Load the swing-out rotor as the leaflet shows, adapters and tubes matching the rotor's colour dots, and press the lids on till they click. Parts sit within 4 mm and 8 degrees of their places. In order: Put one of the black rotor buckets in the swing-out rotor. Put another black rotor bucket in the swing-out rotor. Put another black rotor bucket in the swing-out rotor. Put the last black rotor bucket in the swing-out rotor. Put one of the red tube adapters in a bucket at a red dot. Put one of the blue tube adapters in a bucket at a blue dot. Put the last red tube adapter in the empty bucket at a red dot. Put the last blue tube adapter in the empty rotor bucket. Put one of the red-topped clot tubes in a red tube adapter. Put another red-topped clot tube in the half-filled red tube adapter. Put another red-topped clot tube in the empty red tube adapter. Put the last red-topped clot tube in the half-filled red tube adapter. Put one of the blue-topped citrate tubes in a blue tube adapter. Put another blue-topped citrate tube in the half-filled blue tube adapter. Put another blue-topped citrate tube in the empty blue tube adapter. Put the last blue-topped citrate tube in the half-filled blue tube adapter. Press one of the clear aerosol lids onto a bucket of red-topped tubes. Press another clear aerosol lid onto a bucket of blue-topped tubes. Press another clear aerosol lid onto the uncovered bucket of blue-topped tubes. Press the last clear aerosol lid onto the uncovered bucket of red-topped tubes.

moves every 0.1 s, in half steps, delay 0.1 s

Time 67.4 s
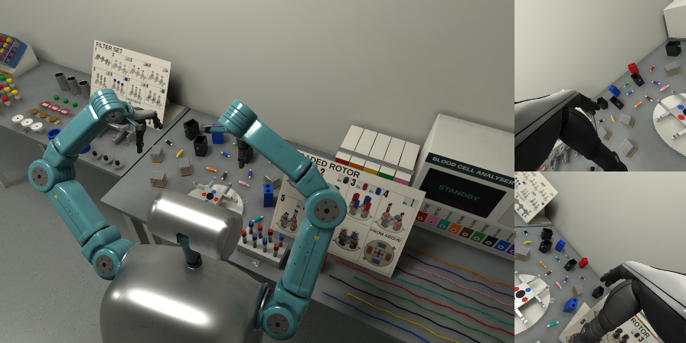C548 R494681438500600500533500595096t515488623i521606624m504606625e539671381 L415696468500600500467500405096t515512623i521394624m504394625e354694428

hold
R501502502 L500502500
Re504496500 Le497496497
Re507488497 L501502502e491490495
Re511482495 Le488484492
Re513480495 Le486482488
Re513478495 Le486480486
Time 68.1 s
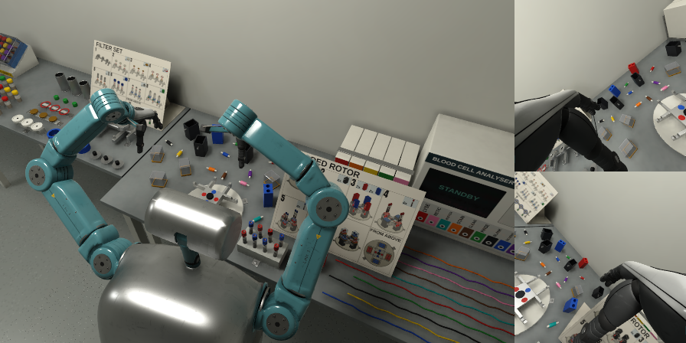C548 R494681438500600500533500595096t515488623i521606624m504606625e540669381 L415696468500600500467500405096t515512623i521394624m504394625e353692427

Re513476495 Le486478488
Re512476493 Le486478488
Re510478494 L499500498e488480488
R500500500e507482495 Le490484491
Re505486496 L500498500e493486494
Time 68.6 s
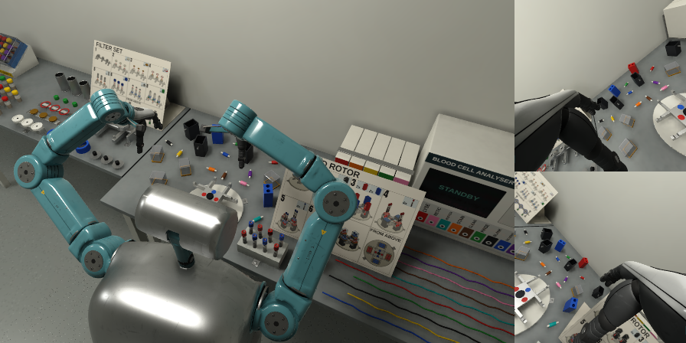C548 R494681438500600500533500595096t515488623i521606624m504606625e543662379 L415696467500600500467500405096t515512623i521394624m504394625e349687423

Le496492495
hold
hold
hold
L500498500
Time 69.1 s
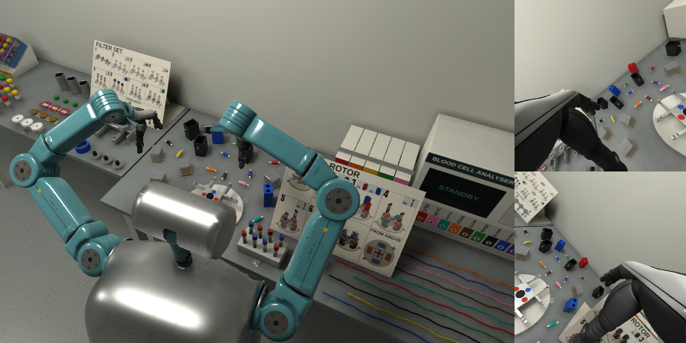C548 R494681438500600500533500595096t515488623i521606624m504606625e543661379 L415696468500600500467500405096t515512623i521394624m504394625e348685423

hold
R503500497
R521502487
R542506476
R568512461
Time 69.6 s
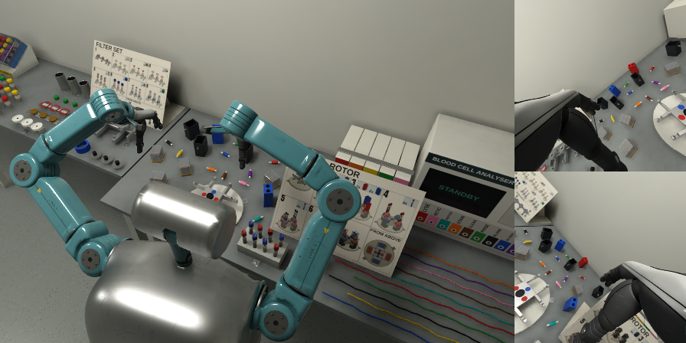C548 R495681437500600500533500595096t515488623i521606624m504606625e545661378 L415696468500600500467500405096t515512623i521394624m504394625e348685423

R589516448
R601518440
R602518438
R602520438e577542424
R603520440
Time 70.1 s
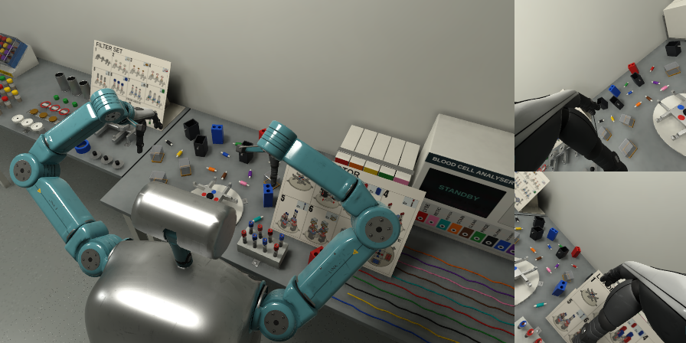C548 R518685423500600500533500595096t515488623i521606624m504606625e566669364 L415696468500600500467500405096t515512623i521394624m504394625e348685423

R603518440
R603518440
R603520440
R600518439
R599518441
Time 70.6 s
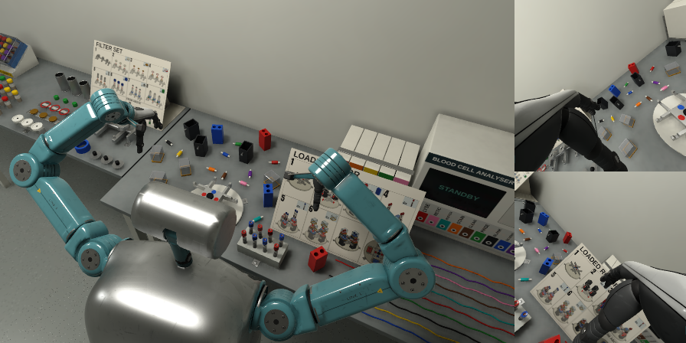C548 R548691405500600500532500595096t515488623i521606624m504606625e583687339 L415696468500600500467500405096t515512623i521394624m504394625e348685423

R592516446
R573514456
R550510470
R524504485
hold
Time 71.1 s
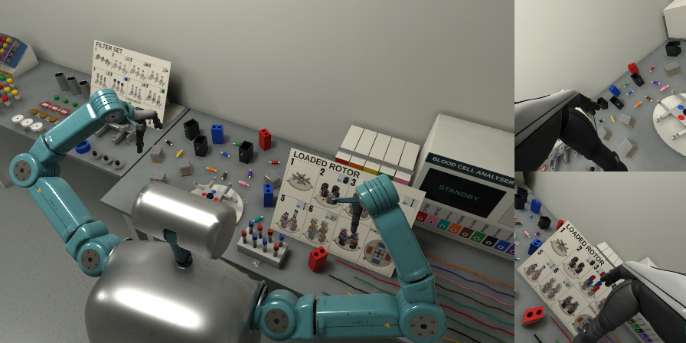C548 R567695394500600500532500595096t515488623i521606624m504606625e586698327 L415696468500600500467500405096t515512623i521394624m504394625e348685423

R500500500
hold
hold
B501500496
B505499485
B511499470
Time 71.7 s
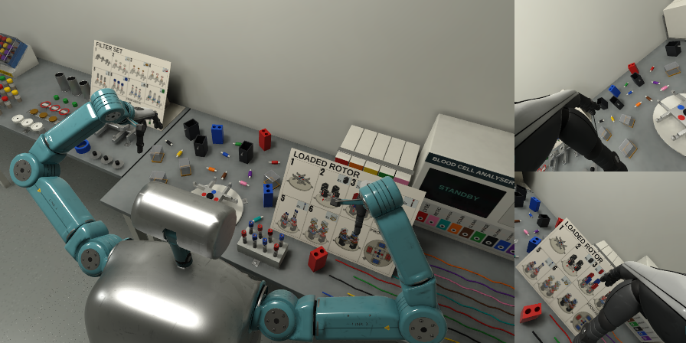C548 R567695393500600500533500594096t515488623i521606624m504606625e586698326 L416696468500600500467500406096t515512623i521394624m504394625e349685423

B516498456
B520497444
B523496435
B525496431
B525496431
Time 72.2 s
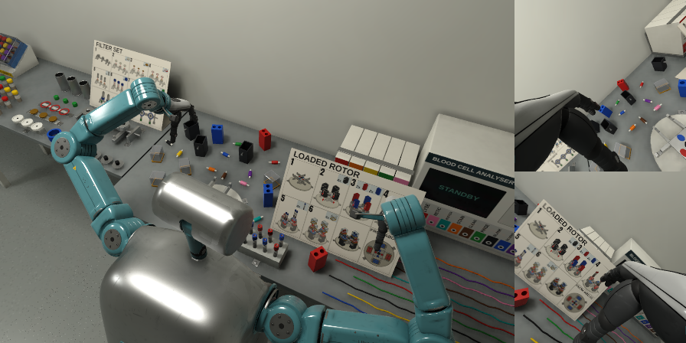C548 R583695376500600500552500586096t515488623i521606624m504606625e588698305 L450696480500600500448500414096t515512623i521394624m504394625e380685454

B523496435
B520497443
B516498454
B511498467
B506499483
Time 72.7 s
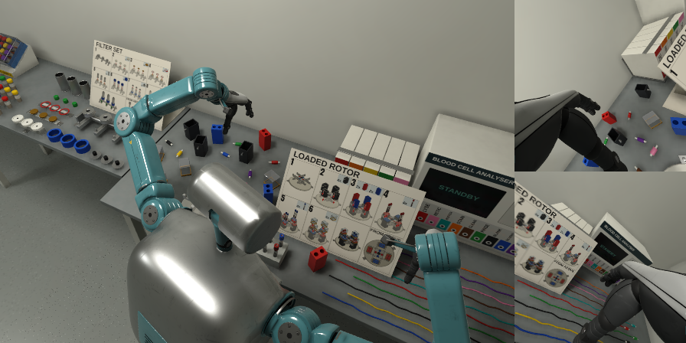C548 R596695355500600500569500572096t515488623i521606624m504606625e585698286 L489696486500600500431500428096t515512623i521394624m504394625e411685473

R499498499
hold
hold
hold
hold
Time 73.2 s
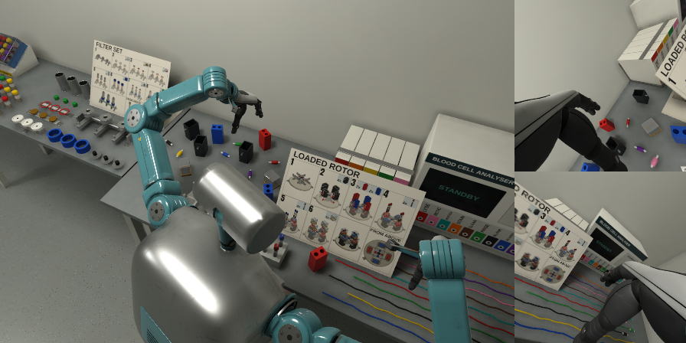C548 R597695354500600500570500571096t515488623i521606624m504606625e585697285 L492696486500600500430500429096t515512623i521394624m504394625e412685474

hold
hold
L521516503500512500500t500495501i500505501m500506500
L547534507500524500500t500489501i500511501m500511500
L574554513500538500500t500489501i500512501m500512500
L593566516500548500500t500488500i500512500m500512500
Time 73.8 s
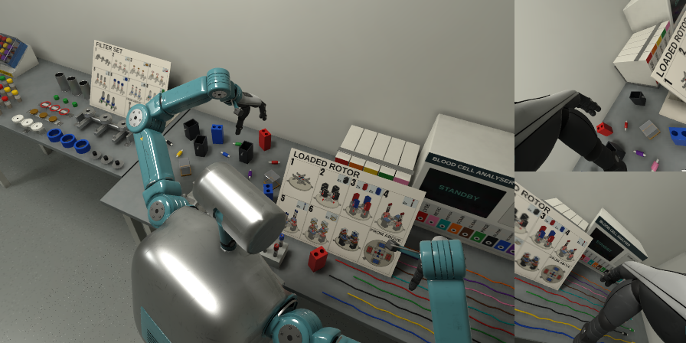C548 R597694353500600500570500571096t515488623i521606624m504606625e585697285 L496699487500600500424500435092t515507624i521400626m504399625e414686475

L603574517500554500500t500488500i500511500m500512500
L606576516501556499500t500488500i500511500m500512500
L606578516500556497500t500494500i500503500m500502500e579526519
L607578515500556497500t501479498i500512499m500506499e590526513
L609576516501556499500t500497500i500503500m500504500
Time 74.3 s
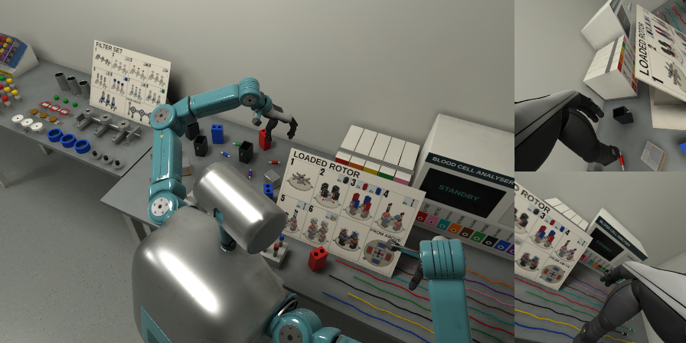C548 R597694354500600500570500571096t515488623i521606624m504606625e585697285 L525720491499600499402499482058t515489624i521417626m504416625e436693482

L606576516501556499500t500489499i500508499m500506499
L589578515501548499500t499506500i500498500m500501500
L569578510501536499500i500498500
L540568506501522499500
L519556503501510499500
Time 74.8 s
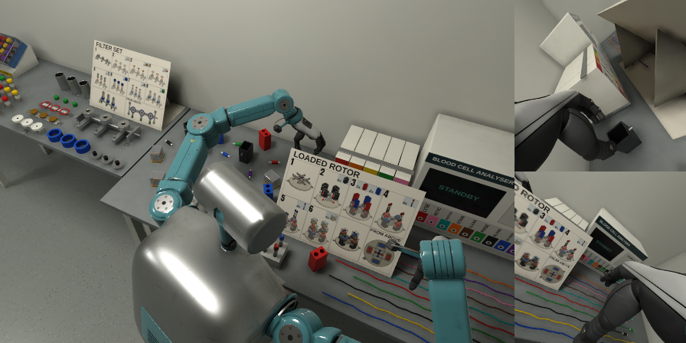C548 R597695354500600500570500571096t515488623i521606624m504606625e585697285 L548740494500600500403500523048t515484624i521421625m504420625e460705480

L506534502
hold
L500500500500500500500
L499498499
hold
L500508500500498500500
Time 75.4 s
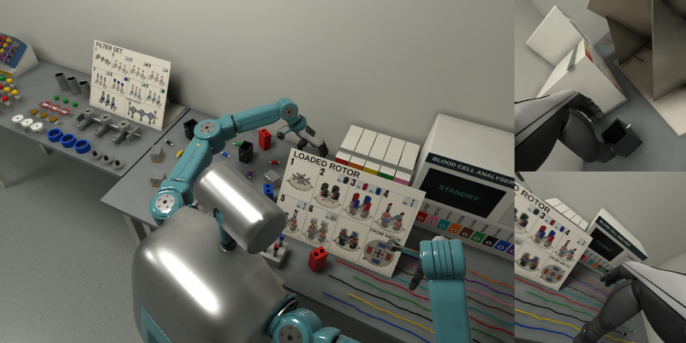C548 R597695354500600500570500571096t515488623i521606624m504606625e585697285 L550746494500600500403500526050t515485624i521421625m504420625e460707480

L501526499499494499500
L500540497499492499500e488510505
L499542499
L500532500t500495500i500505500m500504500
L500522500
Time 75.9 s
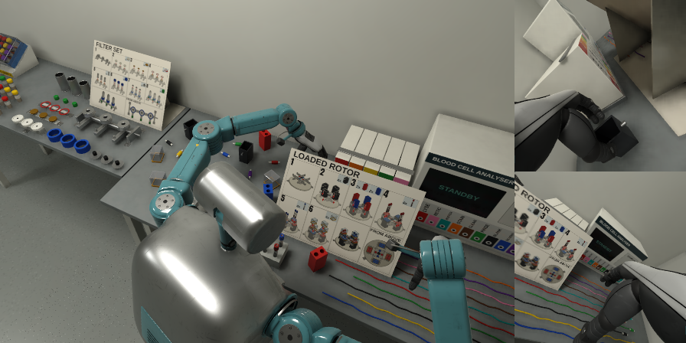C548 R597694354500600500570500571096t515488623i521606624m504606625e585697285 L550754494501600499402501522050t515485624i521421625m504420625e459710481

Lt500495500i500505500m500504500
L500502500t500496500i500505500m500504500
Lt500502500i500505500m500504500
Li500505500m500504500
Li500499500m500504500
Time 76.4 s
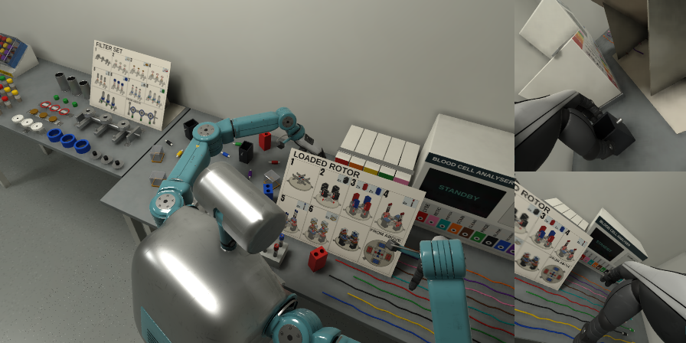C548 R597695354500600500570500571096t515488623i521606624m504606625e585697285 L550755494501600499402501522039t515482624i521428625m504427625e459711481

Lm500504501
Li500498500m500504501
Lt501495500i500504500m500500499
Lt501487498i500510498m500502498
Lt502479497i500514497m500504498
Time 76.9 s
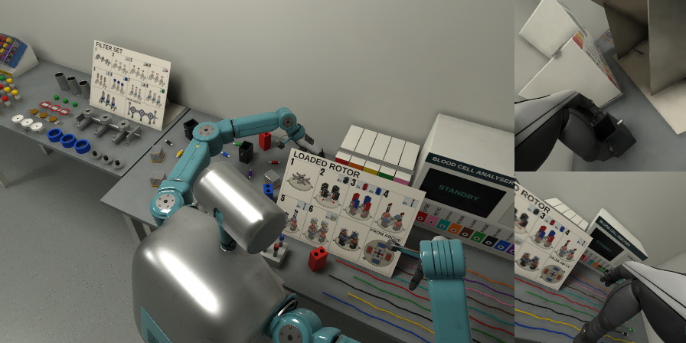C548 R597695354500600500570500571096t515488623i521606624m504606625e585697285 L550755494501600499402501522038t515483624i521430625m504430625e459711481

Lt501480496i499513496m500506498
Lt501480496i499514496m500508498
hold
hold
L499472499t502480495
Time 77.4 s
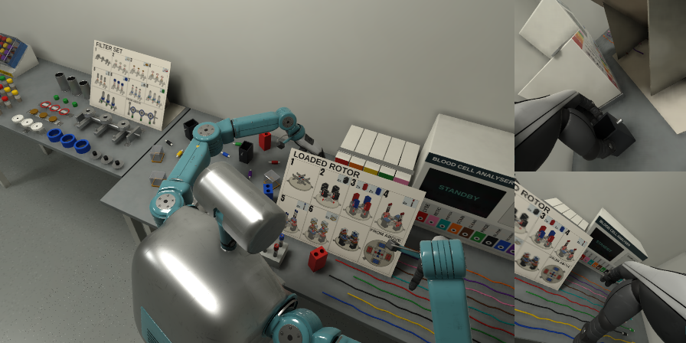C548 R597695354500600500570500571096t515488623i521606624m504606625e585697285 L550755494501600499402501522035t515480624i521431625m504430625e459711481

L494440498
L478412494500502500500
L457404488
L424418478500504500500e424462510
L395442468500508500500e396474512
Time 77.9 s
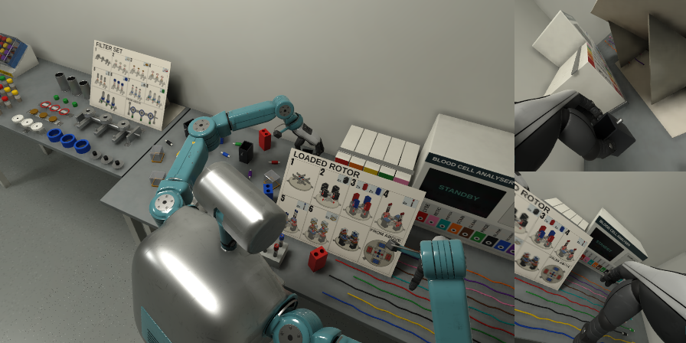C548 R597695354500600500570500571096t515488623i521606624m504606625e585697285 L543737492501600500403501523034t515480624i521431625m504431625e450702482

L377464463499510501500e381494507
L372478461499508501500e378504499
L370484460499508501500e379506489
L370484460499510501500
L370484460499510501500
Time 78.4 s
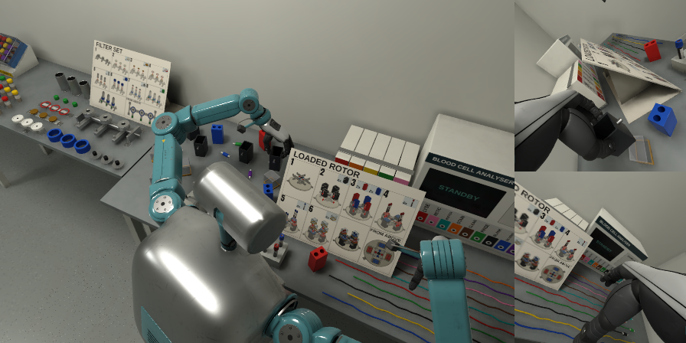C548 R597694354500600500570500571096t515488623i521606624m504606625e585698285 L511729483501600500405501530034t515480624i521431625m504431625e418703481

L370486462499510501500
L370484462499510501500t501480495
L370484460499508501500
L370484460499508501500
L369484461499510501500
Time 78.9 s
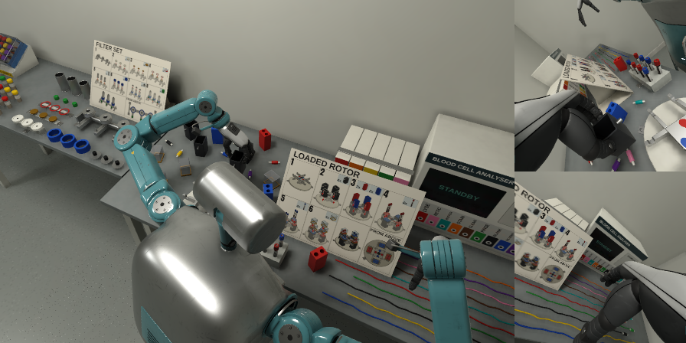C548 R597695354500600500570500571096t515488623i521606624m504606625e585698285 L480726474501600500407501537034t515480624i521431625m504431625e396708472

L370484462499510501500
L376490462499510501500e432536429
L395512468499508501500e445542432
L421538475499506501500
L455554487
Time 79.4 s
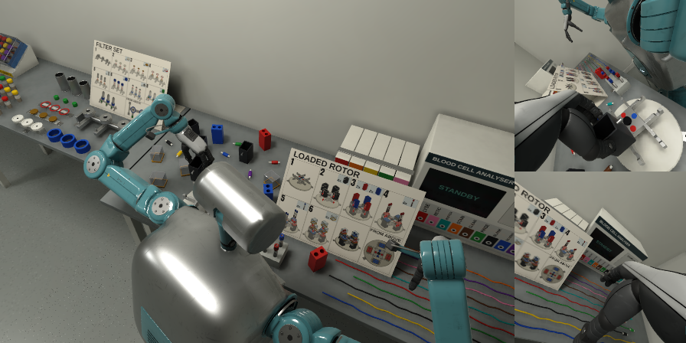C548 R597694353500600500570500571096t515488623i521606624m504606625e585697285 L446725464501600501410501544034t515480624i521431625m504431625e373719449

L481554494
L496534499
hold
hold
Lt500480496m500507499
